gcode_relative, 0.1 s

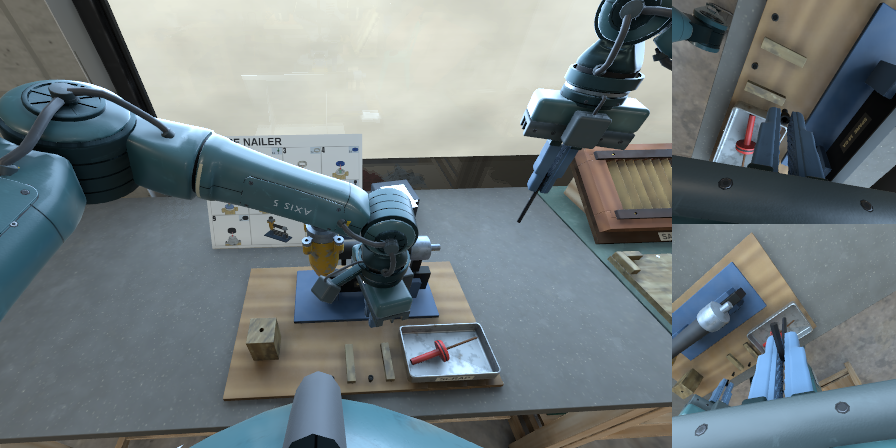R 451 -326 353, 0 1 -100, -39 -92 -1, 4. L 356 -79 165, 1 -1 -100, 98 21 0, 9. Base. Head -3 42. Camera 113 -4 593, 74 -4 -67, -5 -100 0

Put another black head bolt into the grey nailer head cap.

T1 G91 G1 X0.0 Y0.0 Z0.0 A0.0 B0.0 C0.0 S0.4
T2 G91 G1 X3.6 Y0.8 Z22.0 A-0.1 B-0.1 C2.4 S6.2
